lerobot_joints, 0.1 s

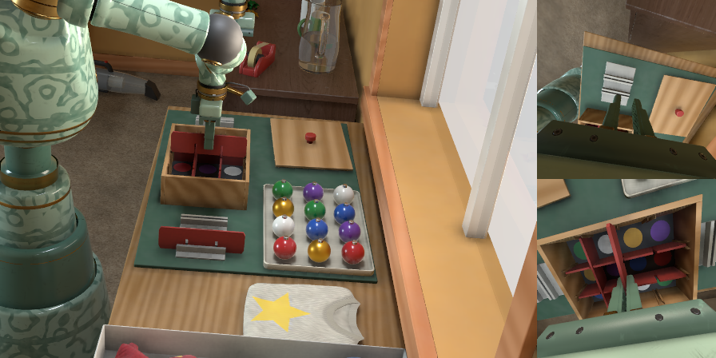R joints 77 9 -115 84 -125 73 79, 400 -21 865, 0 0 -100, -29 -96 0, 3. L joints 89 37 -111 83 -113 78 -83, 508 241 957, 0 0 -100, 96 -29 0, 20. Torso joints 433. Base. Camera -31 -1631 1768, 29 81 -51, 95 -29 9
{"right_j1.pos": 77.5, "right_j2.pos": 9.3, "right_j3.pos": -115.1, "right_j4.pos": 84.3, "right_j5.pos": -124.8, "right_j6.pos": 72.6, "right_j7.pos": 79.0, "right_grip.pos": 3, "left_j1.pos": 88.7, "left_j2.pos": 37.4, "left_j3.pos": -110.6, "left_j4.pos": 82.6, "left_j5.pos": -113.1, "left_j6.pos": 78.4, "left_j7.pos": -82.7, "left_grip.pos": 19, "t1.pos": 432.8, "forward.pos": 0.0, "left.pos": 0.0, "turn_left.pos": 0.0}

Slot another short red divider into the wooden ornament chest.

{"right_j1.pos": 76.8, "right_j2.pos": 9.0, "right_j3.pos": -115.3, "right_j4.pos": 83.4, "right_j5.pos": -125.0, "right_j6.pos": 72.0, "right_j7.pos": 78.8, "right_grip.pos": 0, "left_j1.pos": 88.7, "left_j2.pos": 37.4, "left_j3.pos": -110.6, "left_j4.pos": 82.6, "left_j5.pos": -113.1, "left_j6.pos": 78.4, "left_j7.pos": -82.8, "left_grip.pos": 19, "t1.pos": 432.8, "forward.pos": 0.0, "left.pos": 0.1, "turn_left.pos": 0.0}
